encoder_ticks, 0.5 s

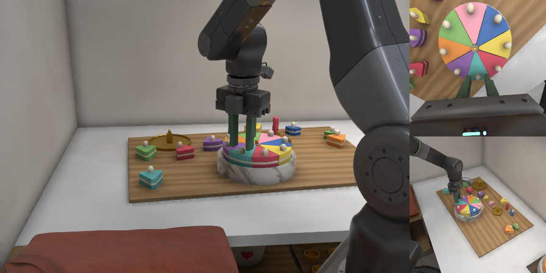R joints 21 38 94 0 48 68, 464 -229 96, 0 0 -100, -100 0 0, 30. Torso joints 445. Base. Camera -46 599 462, 56 -76 -34, -80 -59 0
2292,2476,3117,2049,2600,2826,30,445,0,0,2048

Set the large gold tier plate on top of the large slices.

2281,2525,2939,2049,2729,2709,30,445,0,0,2048
